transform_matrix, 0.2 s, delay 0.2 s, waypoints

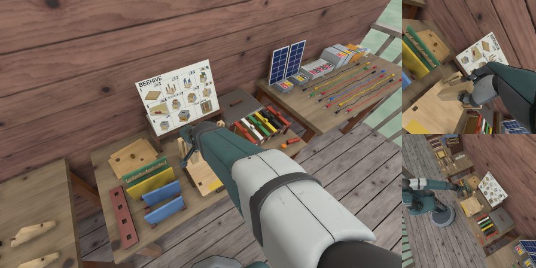R 68 598 319, 20 5 -98, -25 97 0, 24, tips 19 28 125, 24 68 125, 5 66 123. Base. Head 70 53. Camera -31 243 873, 21 57 -80, 94 -35 0
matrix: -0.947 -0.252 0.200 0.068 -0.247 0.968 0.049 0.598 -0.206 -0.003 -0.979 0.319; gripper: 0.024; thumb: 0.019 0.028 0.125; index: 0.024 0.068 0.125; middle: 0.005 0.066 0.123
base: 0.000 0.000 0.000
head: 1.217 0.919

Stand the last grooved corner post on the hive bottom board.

matrix: -0.945 -0.255 0.207 0.067 -0.250 0.967 0.050 0.597 -0.213 -0.004 -0.977 0.319; gripper: 0.009; thumb: 0.021 0.057 0.114; index: 0.022 0.052 0.120; middle: 0.005 0.052 0.117
base: 0.016 0.000 0.003
